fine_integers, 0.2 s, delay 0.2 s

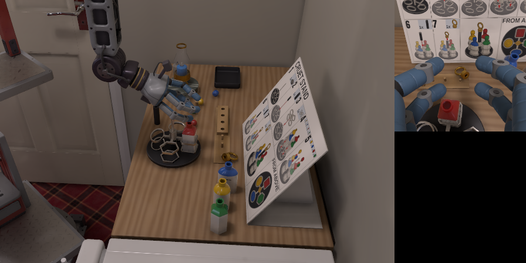R 560 445 190, 64 56 -53, 66 -75 0, 36, tips 18 -26 146, 18 26 147, -18 26 147, -18 -26 146. Base. Camera 1194 -200 827, -54 56 -62, 72 69 0
55972,44475,18968,-23213,-8658,-12929,3580,1842,-2601,14646,1842,2579,14654,-1842,2576,14674,-1842,-2624,14634,0,0,0

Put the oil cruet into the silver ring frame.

64383,39456,22609,-23305,-7877,-13653,3605,1842,-2552,14674,1842,2602,14660,-1842,2565,14602,-1842,-2633,14612,0,-1,1
